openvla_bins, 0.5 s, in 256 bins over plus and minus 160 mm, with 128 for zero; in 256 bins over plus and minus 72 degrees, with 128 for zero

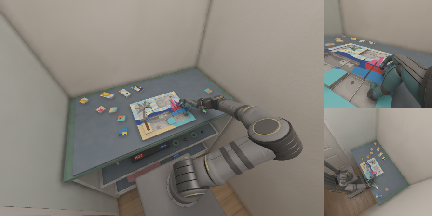R 115 13 730, -62 65 44, -43 -75 49, 30, tips 12 10 91, 13 69 91, 5 37 59. Base. Camera 583, 0 -67 -74

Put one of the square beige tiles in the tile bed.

165 90 136 124 154 144 94 128 128 128 128 128 128 128 128 129 128 128 128
